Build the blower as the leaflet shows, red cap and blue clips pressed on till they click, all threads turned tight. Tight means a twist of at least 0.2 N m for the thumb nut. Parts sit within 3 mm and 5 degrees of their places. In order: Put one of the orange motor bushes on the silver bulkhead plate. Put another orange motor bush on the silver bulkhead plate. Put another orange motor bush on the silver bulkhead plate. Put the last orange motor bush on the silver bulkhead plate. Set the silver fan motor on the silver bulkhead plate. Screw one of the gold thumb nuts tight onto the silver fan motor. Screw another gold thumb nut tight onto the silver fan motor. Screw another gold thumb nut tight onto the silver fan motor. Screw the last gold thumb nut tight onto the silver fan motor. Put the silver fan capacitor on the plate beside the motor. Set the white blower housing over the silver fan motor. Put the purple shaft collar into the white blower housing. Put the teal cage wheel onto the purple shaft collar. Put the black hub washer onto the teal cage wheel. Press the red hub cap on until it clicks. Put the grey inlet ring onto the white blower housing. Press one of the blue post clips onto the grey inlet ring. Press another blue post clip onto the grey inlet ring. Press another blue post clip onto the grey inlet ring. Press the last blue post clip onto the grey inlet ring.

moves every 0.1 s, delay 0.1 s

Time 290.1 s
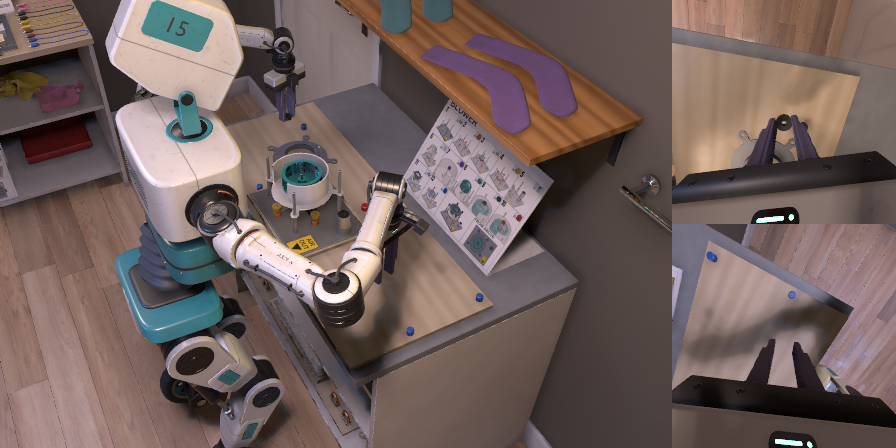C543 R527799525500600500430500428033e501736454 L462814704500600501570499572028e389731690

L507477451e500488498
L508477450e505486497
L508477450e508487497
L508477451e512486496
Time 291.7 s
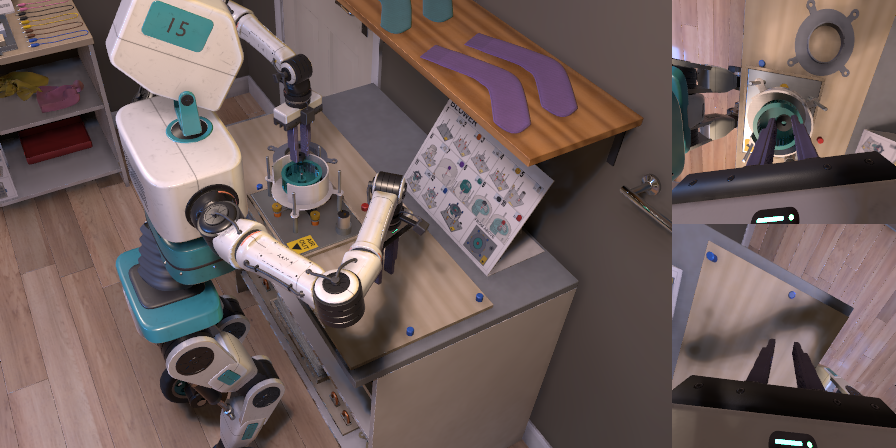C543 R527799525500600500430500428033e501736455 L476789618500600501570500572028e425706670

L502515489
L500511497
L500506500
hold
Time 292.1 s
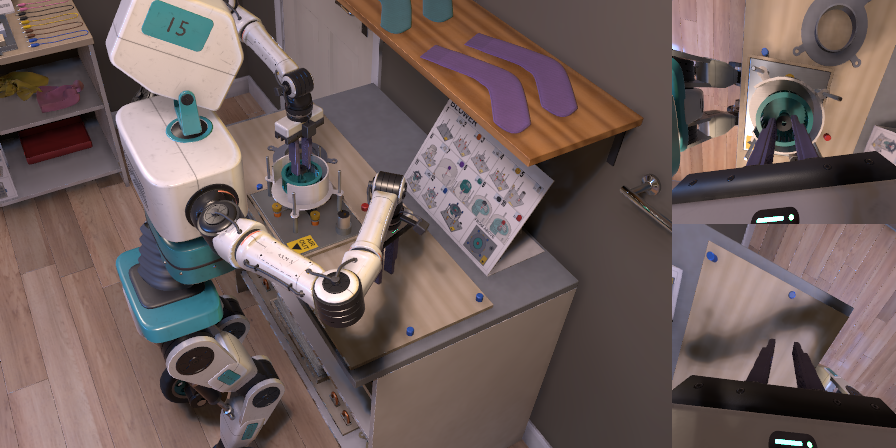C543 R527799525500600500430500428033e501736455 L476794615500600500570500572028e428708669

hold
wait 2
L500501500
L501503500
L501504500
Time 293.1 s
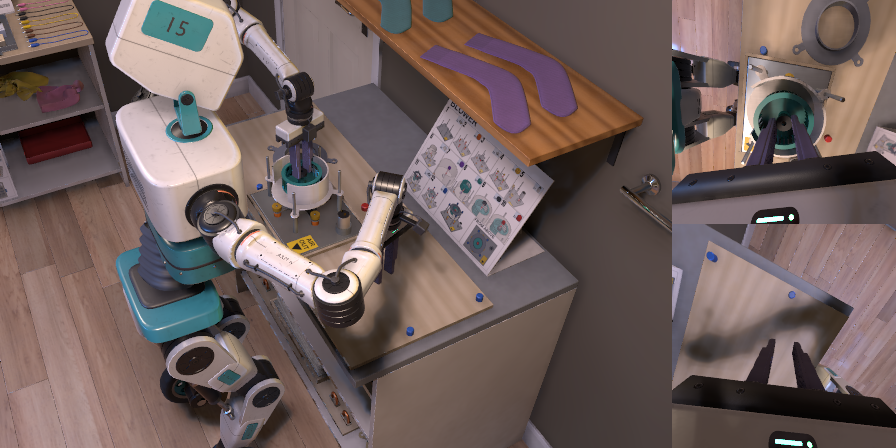C543 R527799525500600500430500428033e501736454 L477797615500600500570500572028e429709669

L500506500
L500506500
L500506500
L500505500
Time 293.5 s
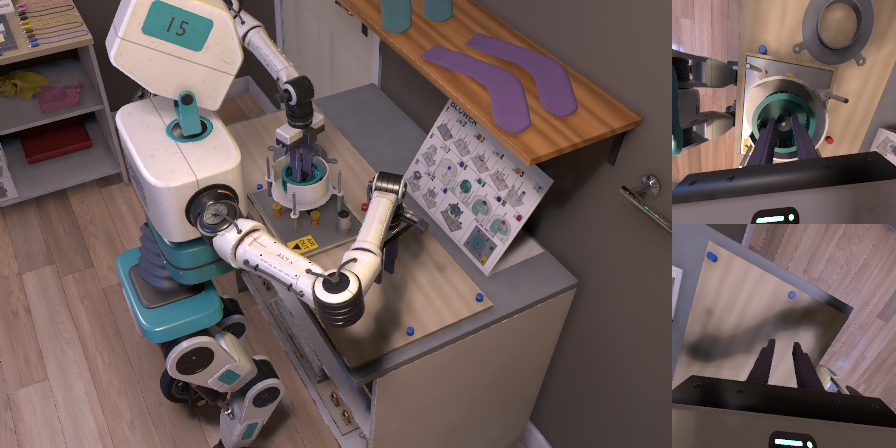C543 R527799525500600500430500428033e501736454 L477799615500600500570500572028e429710670

L500503500
hold
hold
L500500500500500500514
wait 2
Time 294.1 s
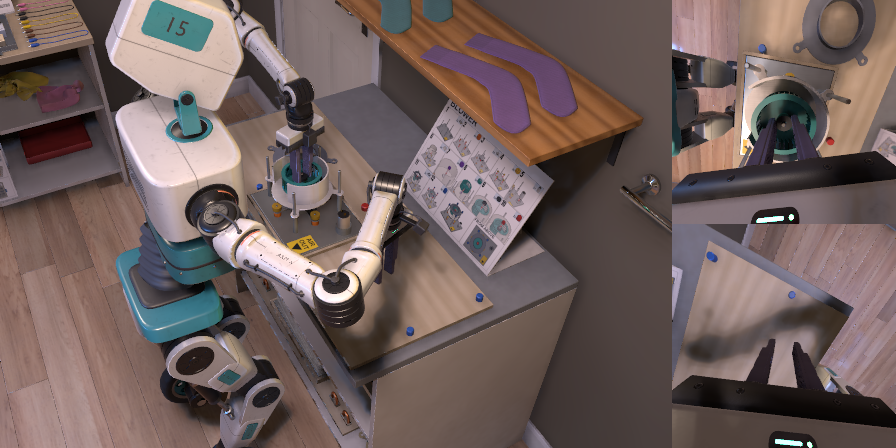C543 R527799525500600500430500428033e501736454 L477800615500600500570500572028e430711670

hold
L500499500
L500491500
L501481500
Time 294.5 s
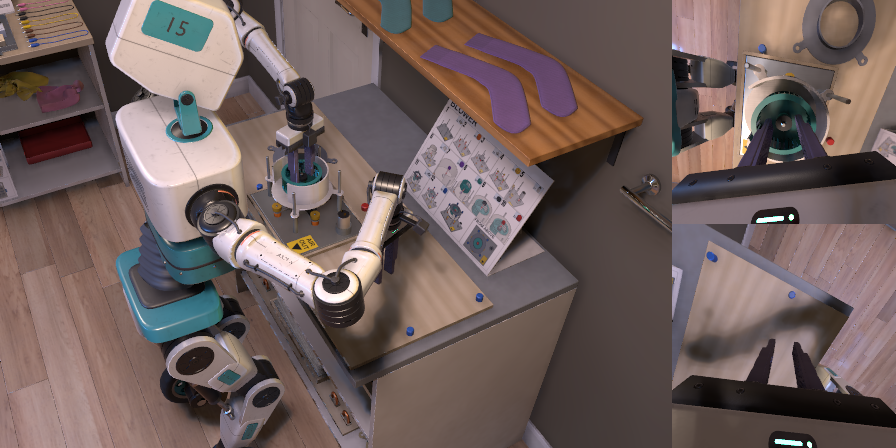C543 R527799525500600500430500428033e501736454 L477800615500600500570500572042e429710670

L507472500500497500500
L514468500501493500500
L524474500501488500500
L532485500500484500500e514493483
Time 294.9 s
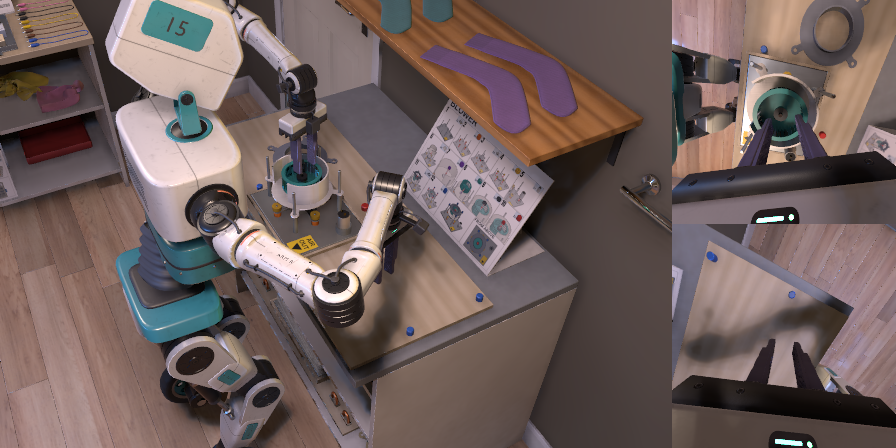C543 R527799525500600500430500428033e501736454 L481787615500600500564499577042e430706667

L536493500500483500500
L536496500500483500500
L535498500500482500500
L536501500500482499500
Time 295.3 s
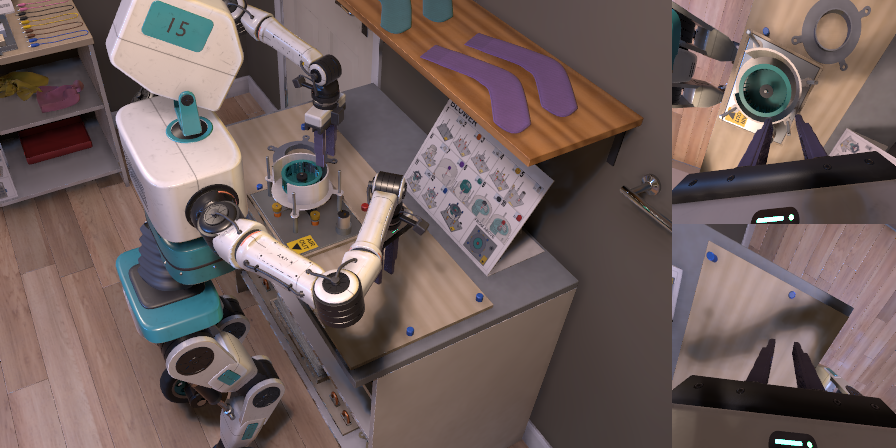C543 R527799525500600500430500428033e501736455 L497784615499600500542500591042e438706658

L536505500500483499500
L535511500500483499500
L528526500501486499500
L520541500501491499500
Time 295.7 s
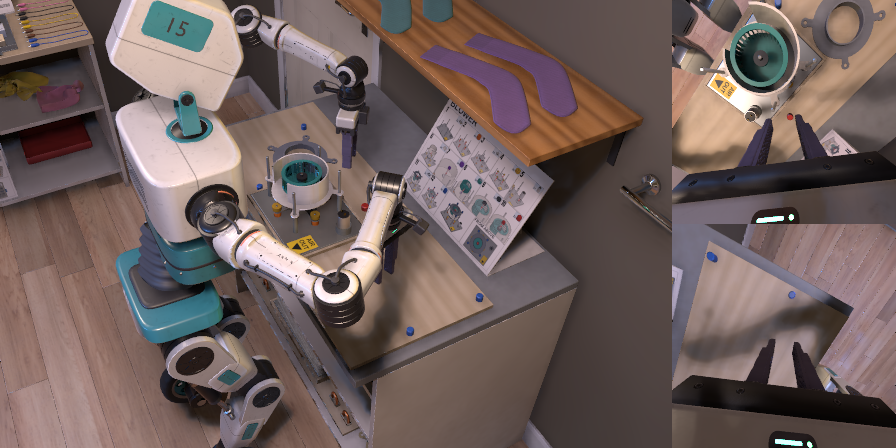C543 R527799525500600500430500428033e501736455 L512788615499600500517500599042e448712650

L515548500500493499500
L513549500500494499500
L511544500500495499500e511521493
L508537500500496499500
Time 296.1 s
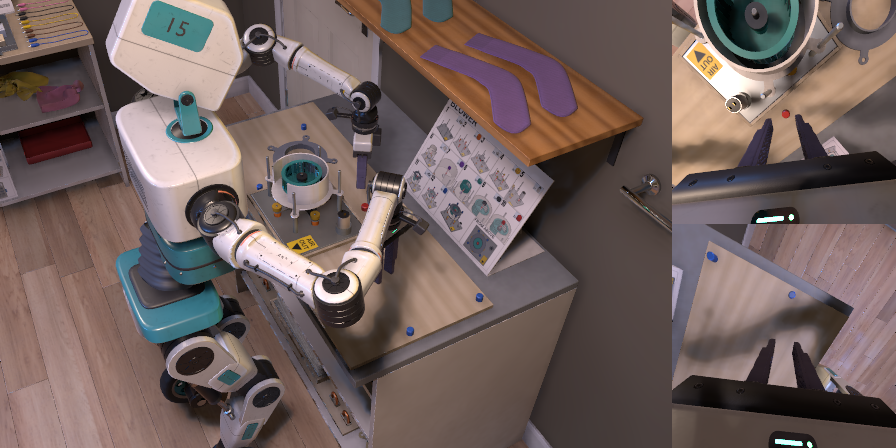C543 R527799525500600500430500428033e501736455 L518806615499600500507500600042e453721648

L505527500
L502519500
L501510500
L500504500
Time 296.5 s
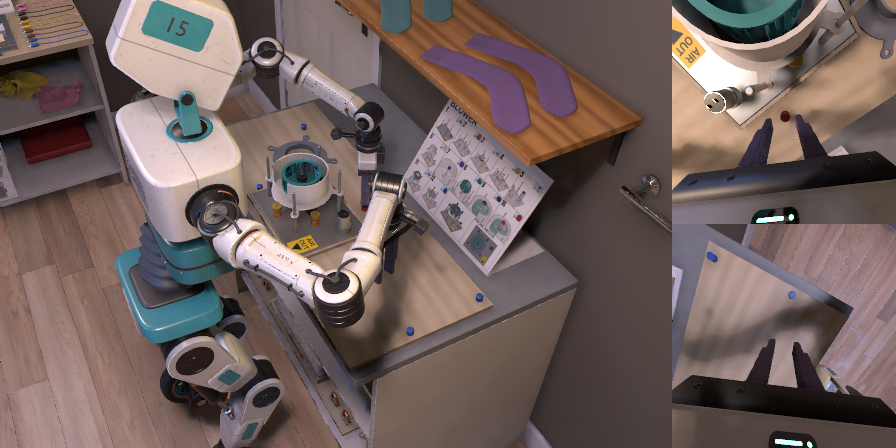C543 R527799525500600500430500428033e501736454 L520819615500600500504500600042e456728646

L500501500
hold
hold
L500510501
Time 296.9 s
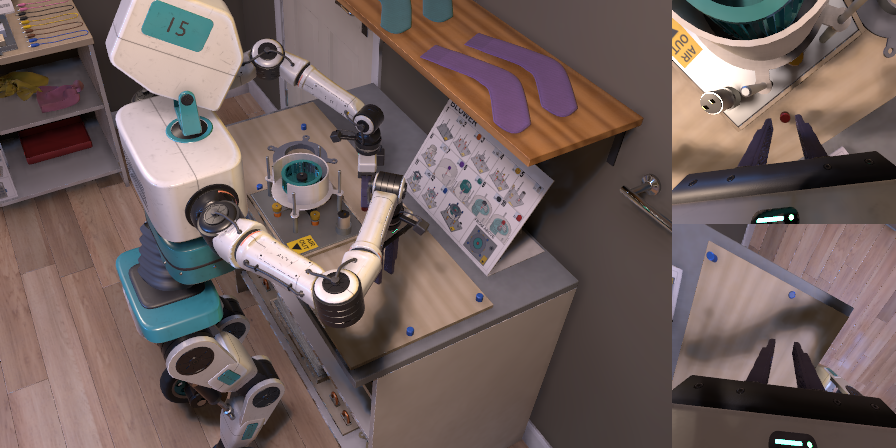C543 R527799525500600500430500428033e501736454 L520820615500600500504500600042e456728646

L500520502
L500521502
L500514501
L500507500
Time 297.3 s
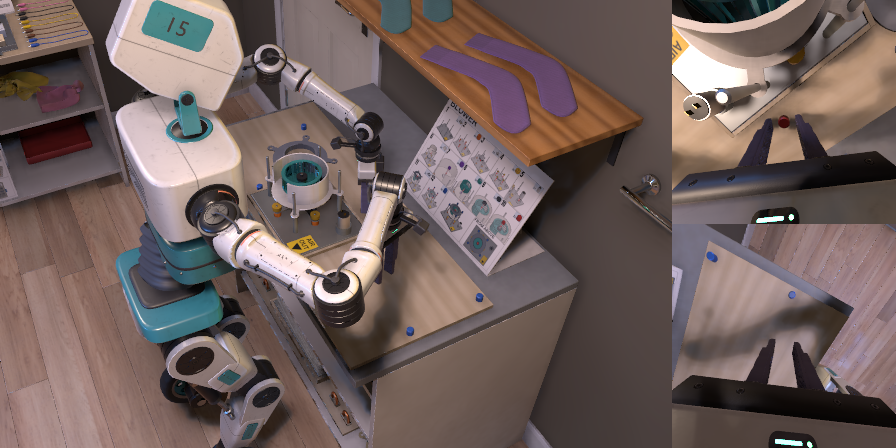C543 R527799525500600500430500428033e501736454 L520827616500600500504500600042e457732646

L500503500
hold
hold
hold
L500500500500499500460
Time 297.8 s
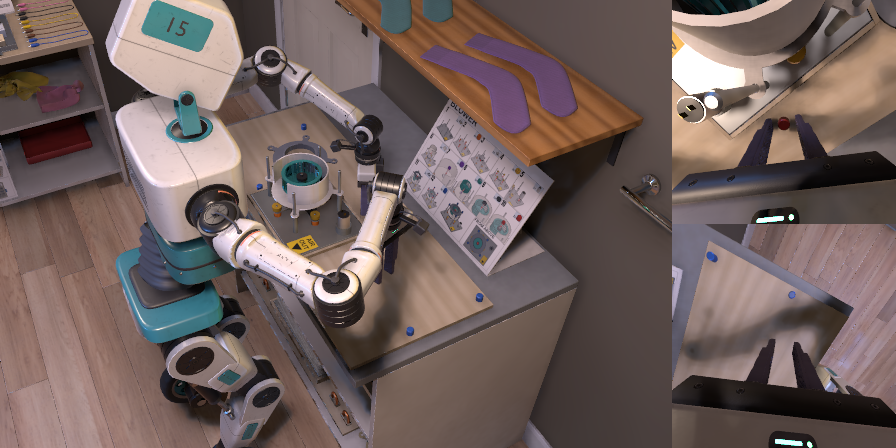C543 R527799525500600500430500428033e501736454 L520828616500600500504500600042e457733646

L500500500500499500460
L500500500500500500460
hold
hold
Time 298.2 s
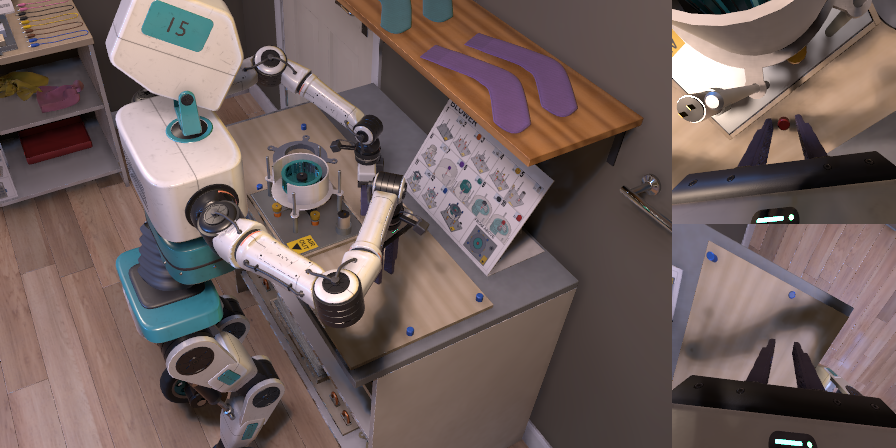C543 R527799525500600500430500428033e501736454 L520828616500600500503500600025e457733646

L500500500500500500475
hold
hold
L500495500
L500486500
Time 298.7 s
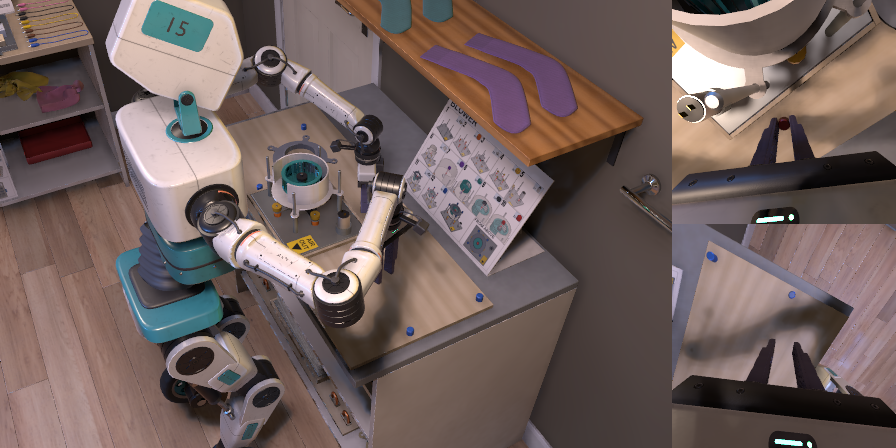C543 R527799525500600500430500428033e501736454 L520827616500600500503500600021e457732646

L499474500
L497463500
L494455500
L490450500
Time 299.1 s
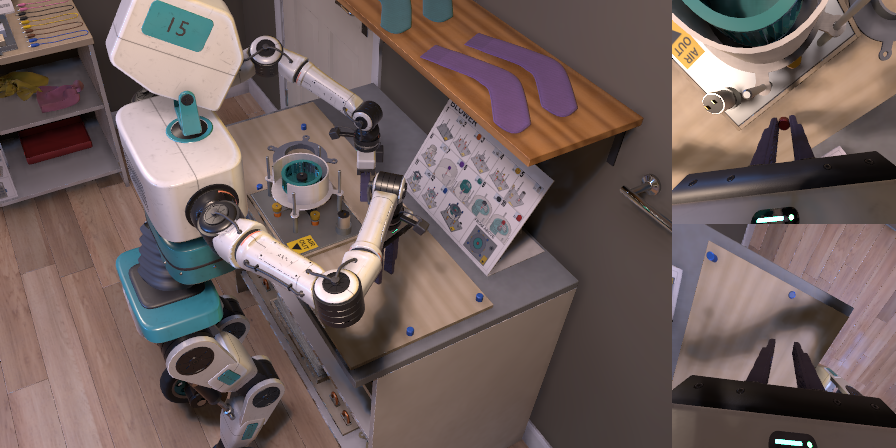C543 R527799525500600500430500428033e501736454 L519812616501600500503500600021e454723648

L486448500
L485448500e484469504
L481453499
L474462499
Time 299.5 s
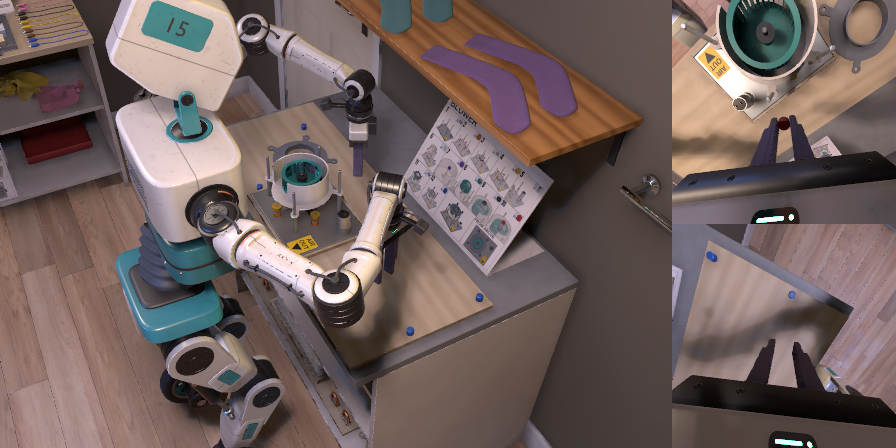C543 R527799525500600500430500428033e501736454 L512790616501600500503500600021e446710651

L464475500
L454490500
L448501500
L446506500
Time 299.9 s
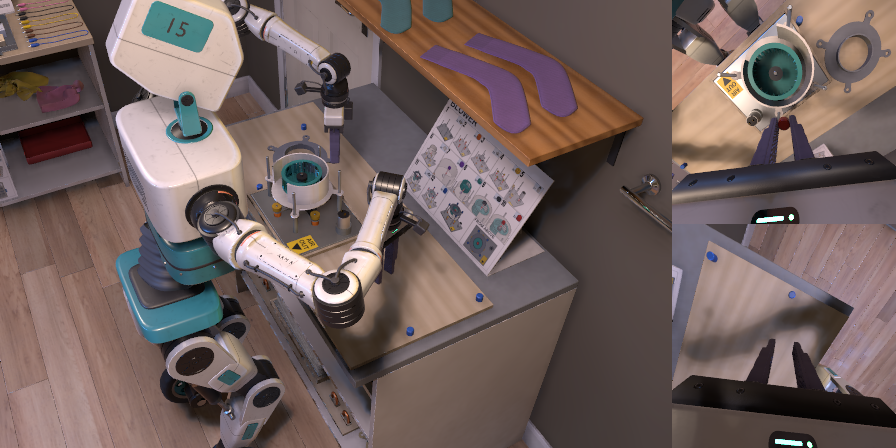C543 R527799525500600500430500428033e501736454 L493784615501600500503500600021e434702660

L453511500e475493517
L464518499
L478520499
L490517500
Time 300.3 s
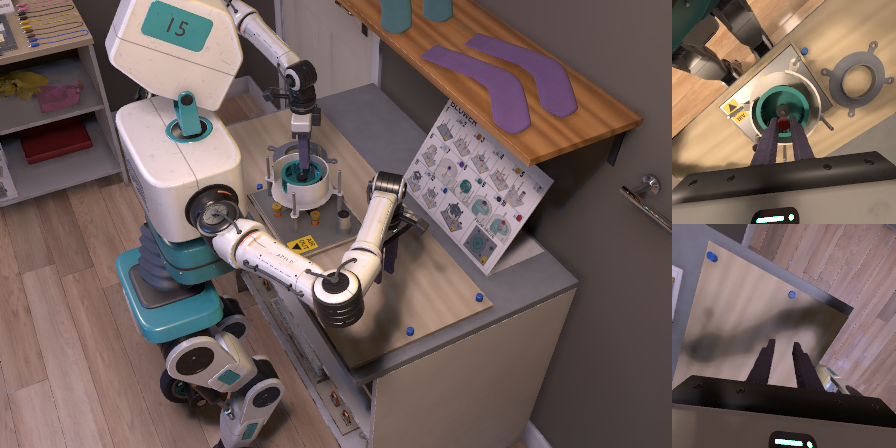C543 R527799525500600500430500428033e501736454 L477790615500600500503500600021e426701666

L497512500
L500506500
hold
L500500500
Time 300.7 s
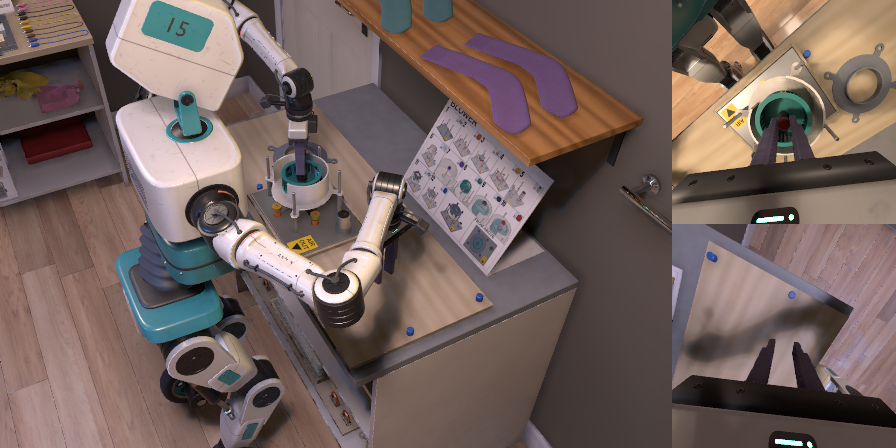C543 R527799525500600500430500428033e501736454 L476793615500600500503500600021e426702666

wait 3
L500502500
L500504500
L500505500
L500506500
L500506500
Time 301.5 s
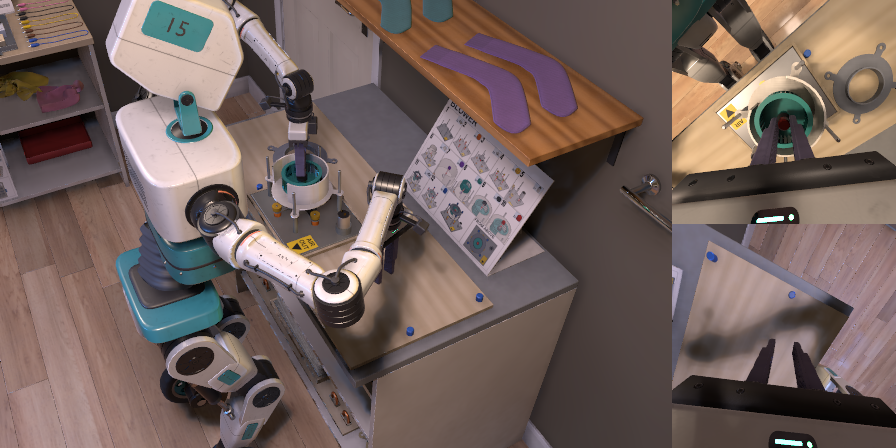C543 R527799525500600500430500428033e501736454 L476795615500600500503500600021e427703666

L500505500
L500504500
hold
hold
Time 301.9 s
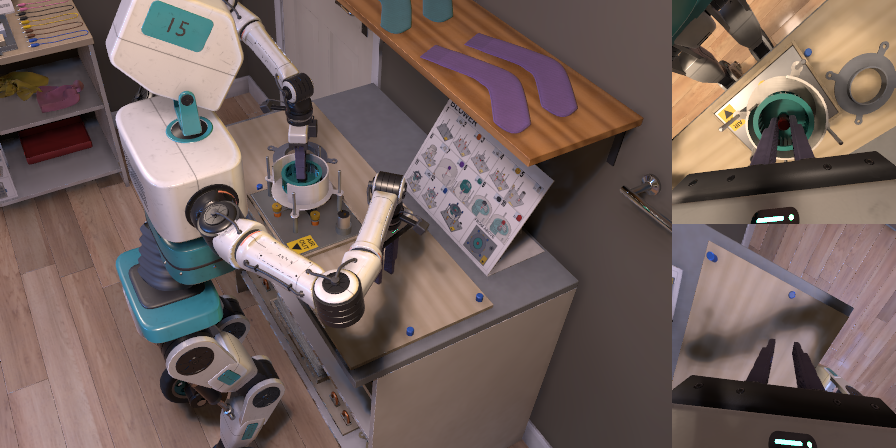C543 R527799525500600500430500428033e501736454 L476797615500600500503500600021e428704666

hold
L500503500
L500506500
L500508500
L500509500
L500509500
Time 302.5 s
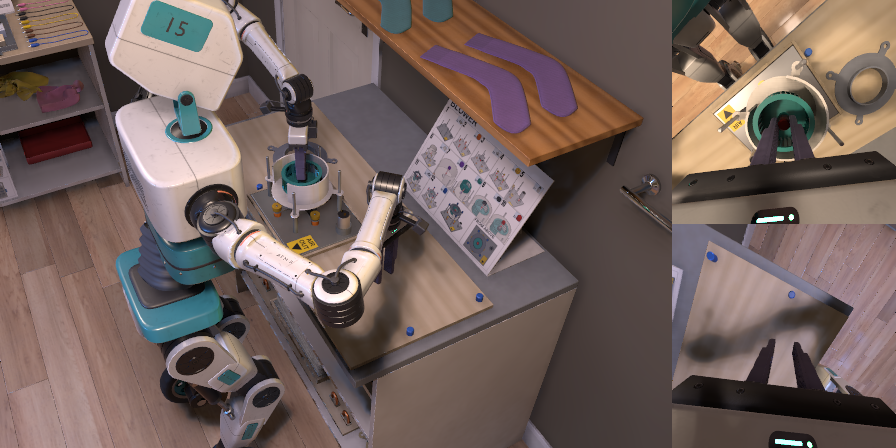C543 R527799525500600500430500428033e501736454 L476798615500600500503500600021e428704666

hold
L500505500
L500502500
L500499500
L500497500
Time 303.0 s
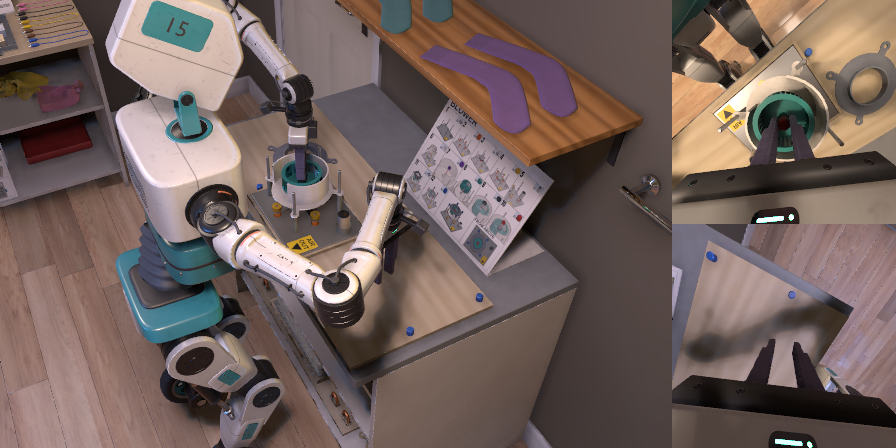C543 R527799525500600500430500428033e501736454 L476798615500600500503500600021e428704666

hold
hold
L500500500
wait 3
L500500500500500500511
hold
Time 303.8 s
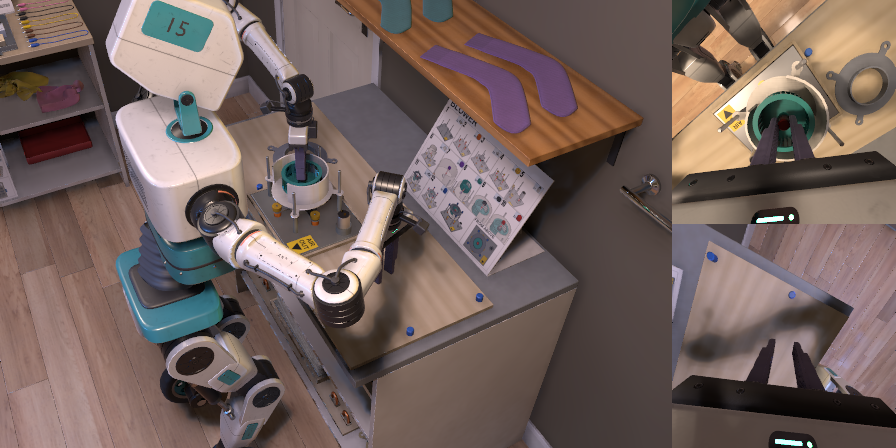C543 R527799525500600500430500428033e501736454 L476798615500600500503500600021e428704666

hold
hold
L500497500
L500489500
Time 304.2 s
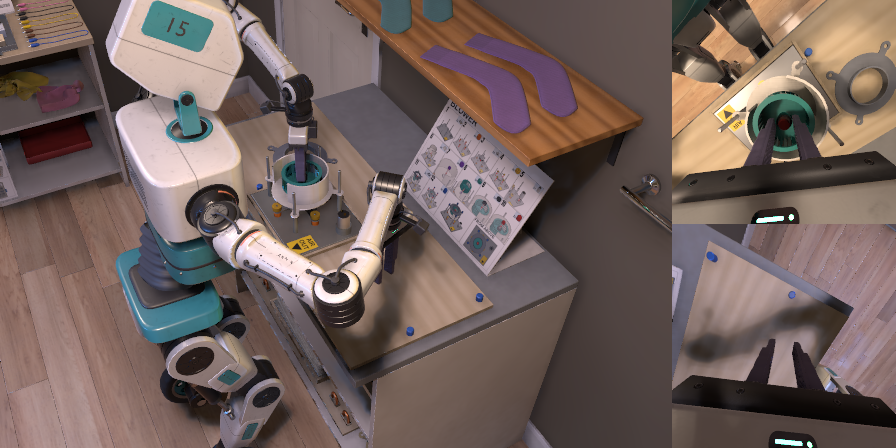C543 R527799525500600500430500428033e501736454 L476798615500600500503500600032e428704666

L500481500
L500478500
L500481500
L500491500
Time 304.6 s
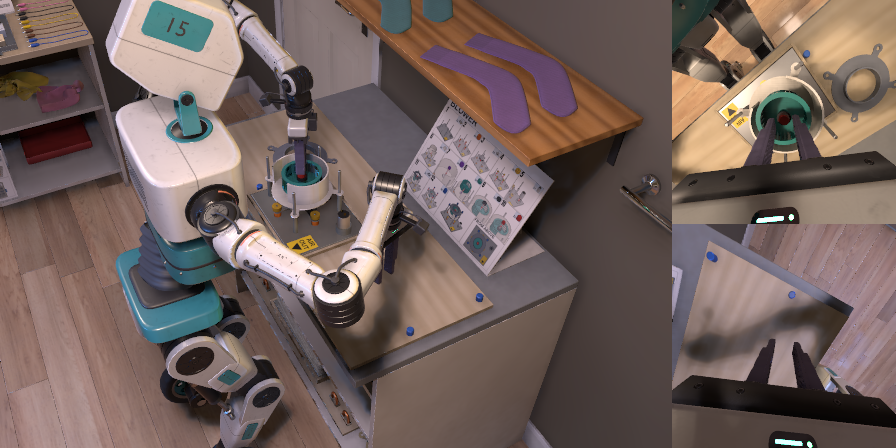C543 R527799525500600500430500428033e501736454 L476790615500600500503500600032e425701666

L500498500
hold
hold
L499492504500500500540
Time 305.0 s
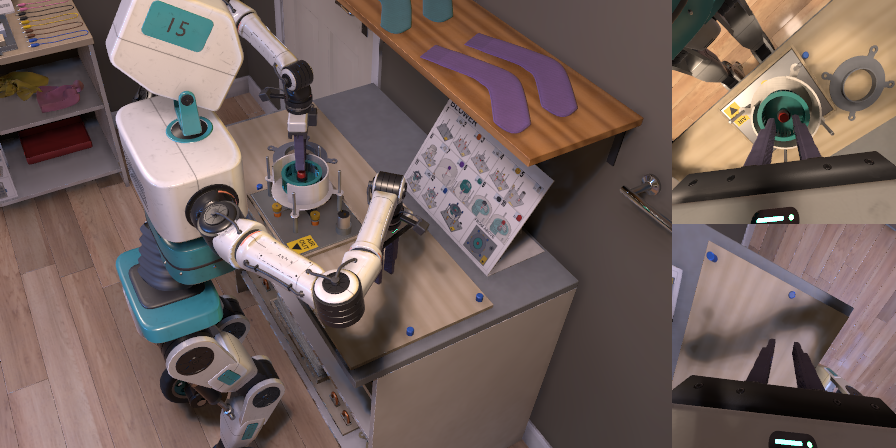C543 R527799525500600500430500428033e501736454 L476788615500600500503500600032e425701666

L499486511500500500540
L498489525500500500540
L498497538500500500540
L497502547500500500540e474510520
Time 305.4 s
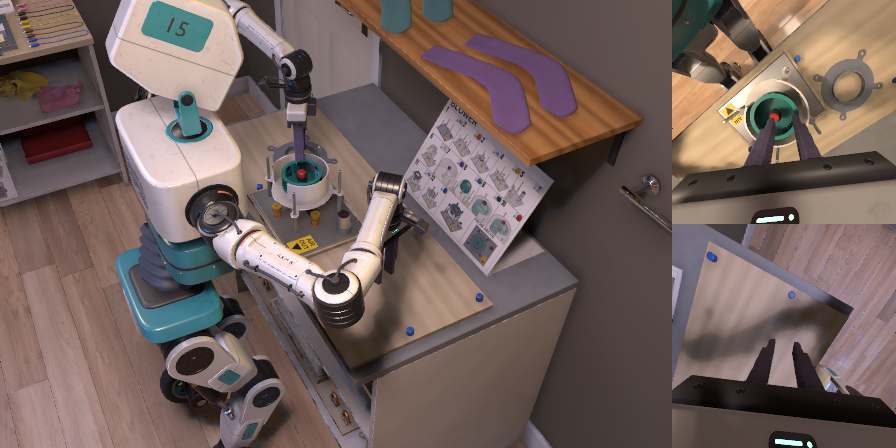C543 R527799525500600500430500428033e501736454 L476784625500600500503500600032e418702672

L496504549500500500540
L496505550501500500540
L497506550501500501540
L497508549501500501540
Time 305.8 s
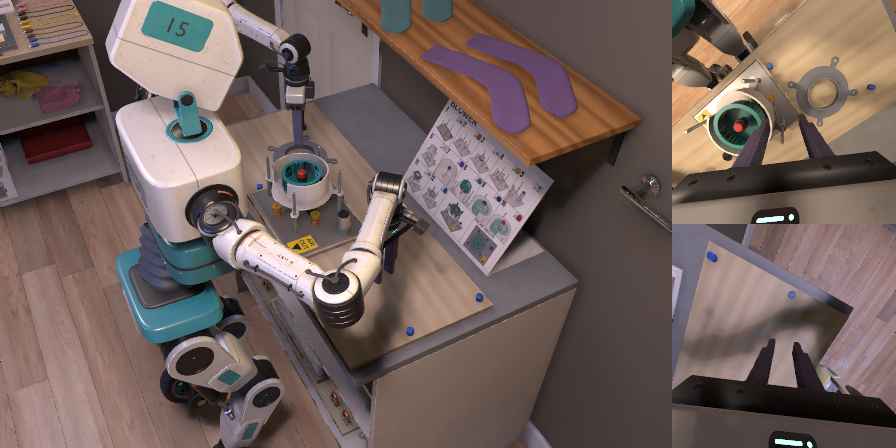C543 R527799525500600500430500428033e501736454 L474786645500600500503500600064e409707678

L496513546500500500540
L497525538500500500540e488514509
L498537529501500500540
L499543523501500500539
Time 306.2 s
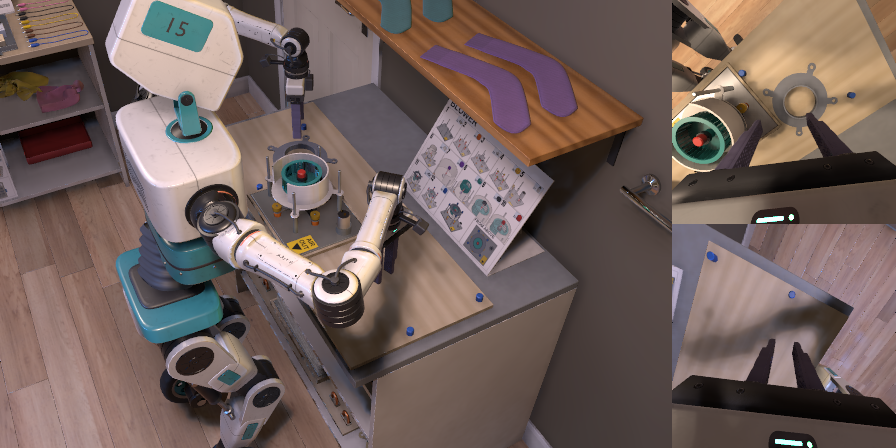C543 R527799525500600500430500428033e501736454 L472795663500600499503501600093e402714683

L499544521e499526509
L499540517e499525508
L499533513
L500524508501500499500
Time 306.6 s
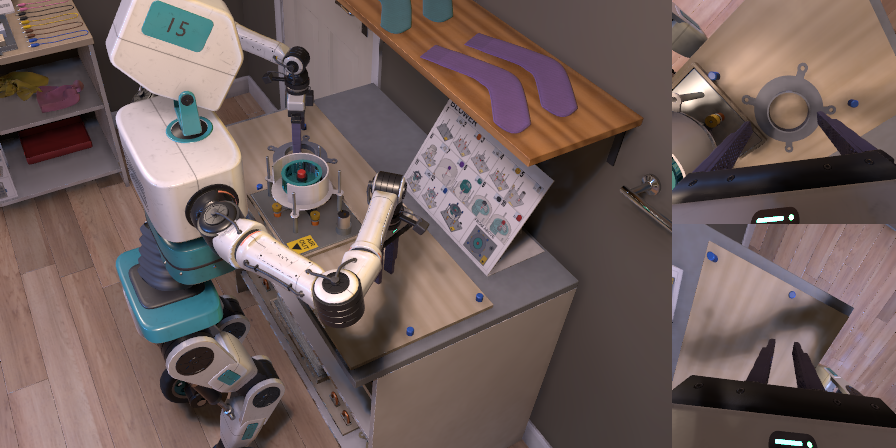C543 R527799525500600500430500428033e501736454 L472813671499600499503501600121e402724687

L500517504
L500509501
hold
hold
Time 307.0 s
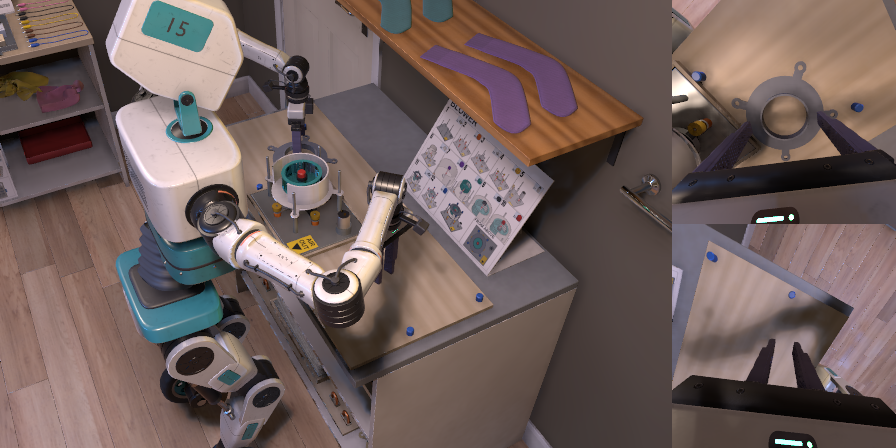C543 R527799525500600500430500428033e501736454 L472819673500600500503500600121e402727687

L500500500
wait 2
L500511501
L501520501
L501520501e505513501
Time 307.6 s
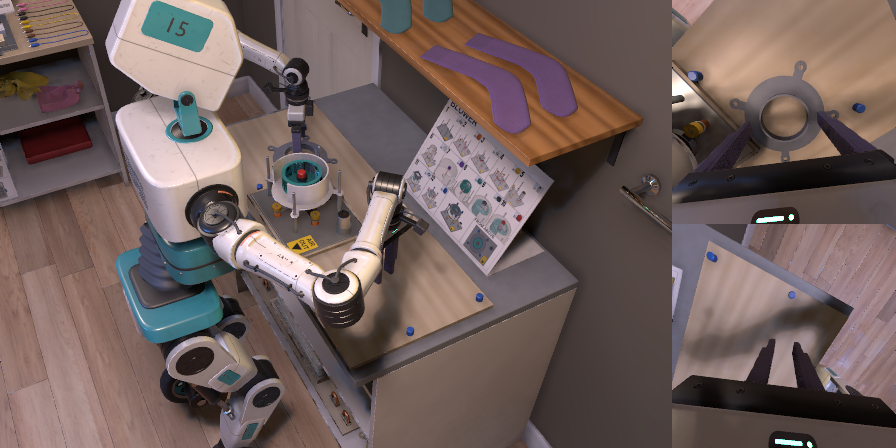C543 R527799525500600500430500428033e501736454 L472823673500600500503500600121e403729688

L501514500e501513502
L499508500
L500503501
hold
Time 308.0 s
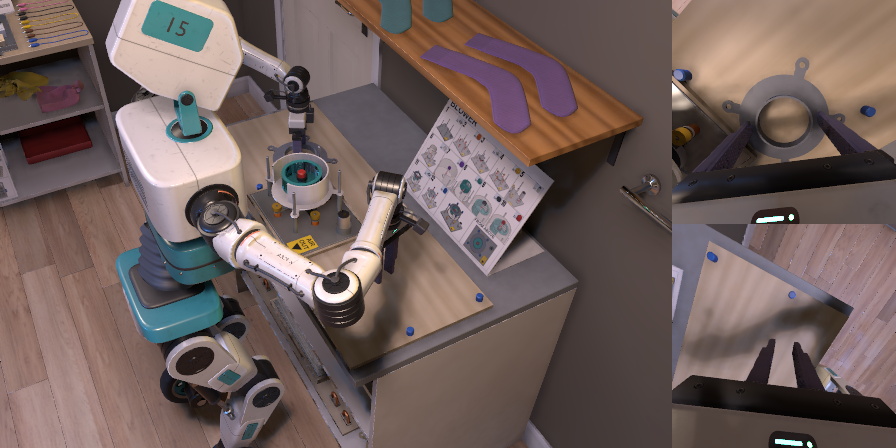C543 R527799525500600500430500428033e501736454 L472827673500600500503500600121e404733688

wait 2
L500500500500500500460
L500500500500500500460
L500500500500500500460
hold
L500500500500500500460
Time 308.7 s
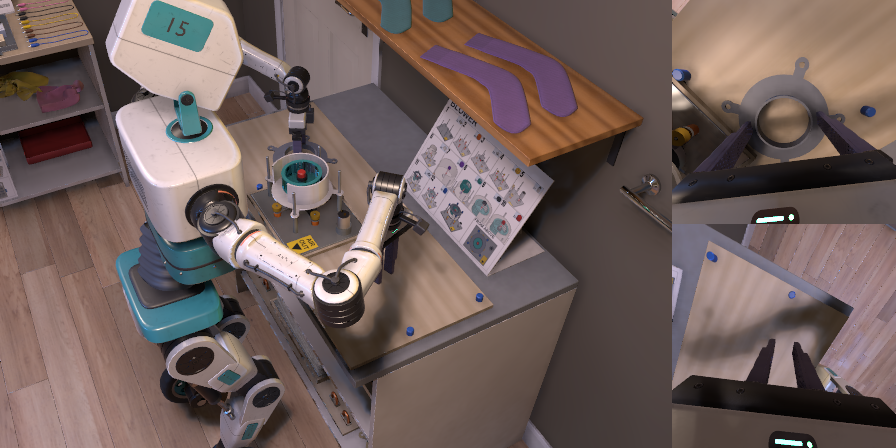C543 R527799525500600500430500428033e501736454 L472828673500600500503500600100e404733688

L500500500500500500490
L500495500500500500490
L500487499500500500490
L500475498500502500500
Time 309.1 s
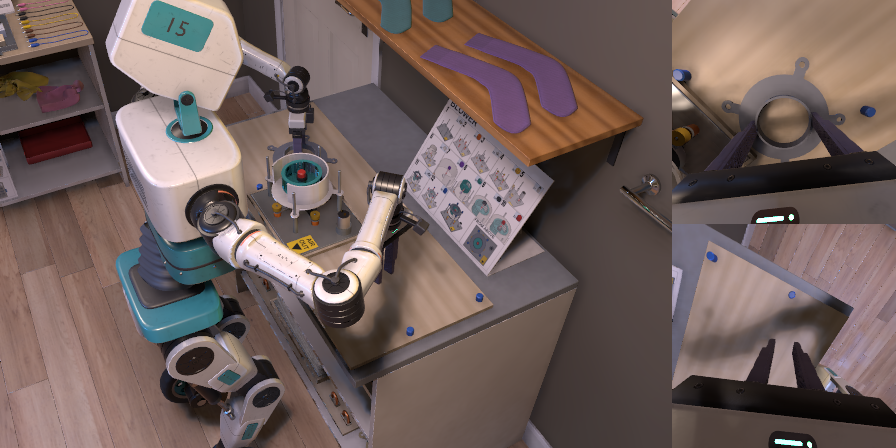C543 R527799525500600500430500428033e501736454 L472826673500600500503500600099e403732688

L500464495500504500500
L500457491500506500500
L501453487500510501500
L501451485500512501500e500480495
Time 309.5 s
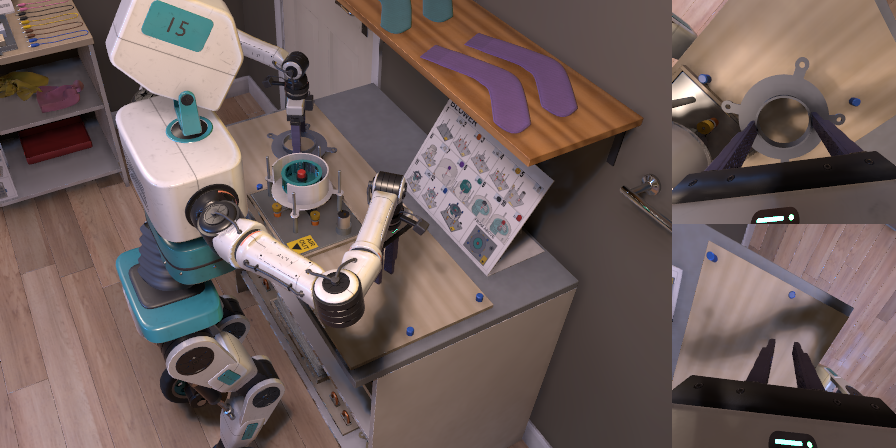C543 R527799525500600500430500428033e501736454 L472810671501600500511500599099e400726688

L501451484500512501500e501479494
L501454482500513501500e503481494
L502461480499515501500e505484494
L502472478499517500500
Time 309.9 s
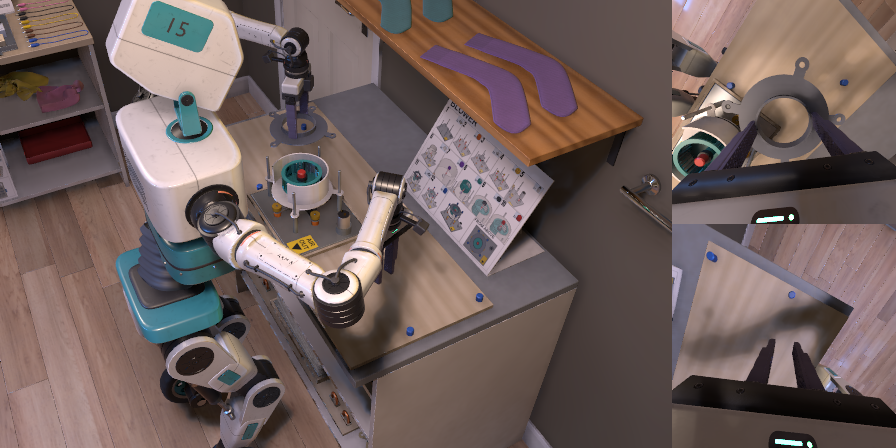C543 R527799525500600500430500428033e501736455 L473789663500600500531500595099e402717685

L501484478500517500500
L501493477500517500500
L502498477500518500500
L502500477500518500500
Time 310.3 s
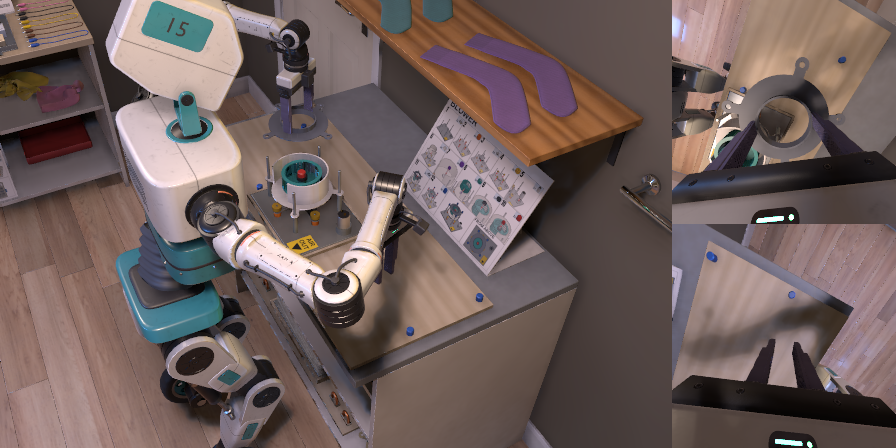C543 R527799525500600500430500428033e501736455 L473783653500600500554500584099e405715683

L502500477499517500500
L502500477499517500500
L502501477500518500500
L502500476500518500500e513495493
